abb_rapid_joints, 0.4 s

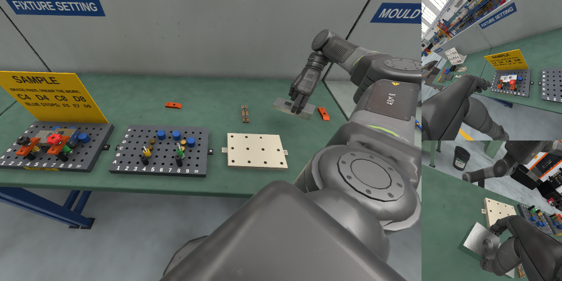R joints 87 85 -96 47 118 -113 -142, 246 -655 102, 0 0 -100, -29 96 0, 52, tips 15 12 125, 24 79 125, 6 79 126, -10 43 56, -22 42 51. L joints 120 42 -72 103 87 -104 60, 428 164 430, 0 0 -100, -100 0 0, 96, tips 15 12 123, 21 -106 124, 4 -106 125, -13 -107 122, -28 -104 102. Torso joints 340. Base. Head -39 51. Camera 56 -51 545, 48 -39 -79, -62 -78 1
T_ROB_R: MoveAbsJ [87.1,84.6,-95.8,47.3,118.1,-112.6,-141.5], vmax, fine, tool0;
T_ROB_R: g_MoveTo 51.5;
T_ROB_R: Set_thumb [14.5,12.3,124.5];
T_ROB_R: Set_index [23.9,78.6,125.5];
T_ROB_R: Set_middle [5.9,78.9,125.8];
T_ROB_R: Set_ring [-10.0,43.3,55.5];
T_ROB_R: Set_little [-21.9,41.7,51.3];
T_ROB_L: MoveAbsJ [119.9,41.9,-72.3,103.4,87.2,-103.6,60.3], vmax, fine, tool0;
T_ROB_L: g_MoveTo 96.0;
T_ROB_L: Set_thumb [15.1,12.0,123.1];
T_ROB_L: Set_index [21.1,-105.7,124.2];
T_ROB_L: Set_middle [4.0,-106.2,125.3];
T_ROB_L: Set_ring [-12.5,-106.9,121.5];
T_ROB_L: Set_little [-28.1,-104.4,102.2];
Set_torso [339.8];
Set_base [0.0,0.0,0.0];
Set_head [-38.6,51.1];

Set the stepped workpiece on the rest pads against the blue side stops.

T_ROB_R: MoveAbsJ [87.0,85.5,-95.5,50.6,118.8,-111.5,-139.2], vmax, fine, tool0;
T_ROB_R: g_MoveTo 36.7;
T_ROB_R: Set_thumb [19.0,54.6,112.2];
T_ROB_R: Set_index [21.3,56.6,121.3];
T_ROB_R: Set_middle [5.3,57.7,119.2];
T_ROB_R: Set_ring [-10.3,42.8,55.6];
T_ROB_R: Set_little [-21.4,41.3,51.8];
T_ROB_L: MoveAbsJ [119.9,42.0,-72.2,103.4,87.2,-103.6,60.3], vmax, fine, tool0;
Set_base [0.1,0.0,0.0];
Set_head [-38.2,51.2];
